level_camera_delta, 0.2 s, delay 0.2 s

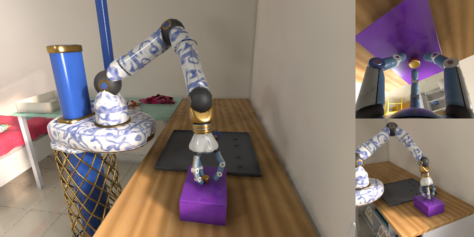R 76 412 614, 5 99 -16, 36 -17 -92, 44, tips 0 -30 147, 26 15 146, -26 15 147. Base. Camera 509, -1 32 95, 100 4 0

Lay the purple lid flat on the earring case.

R498469502499500496501t500499500i500500500m499500500
